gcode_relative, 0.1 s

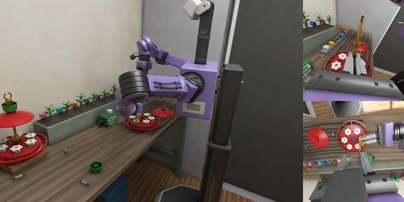R 366 -9 1099, 0 0 -100, 13 99 0, 40. L 362 43 960, 0 -96 -27, -100 0 0, 9. Base. Camera -5 1071 1381, 26 -91 -33, -95 -30 5

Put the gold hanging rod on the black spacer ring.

T1 G91 G1 X0.0 Y0.0 Z0.0 A0.0 B0.0 C10.9 S40.3
T2 G91 G1 X0.5 Y-11.1 Z0.9 A-3.6 B-0.1 C0.6 S0.0
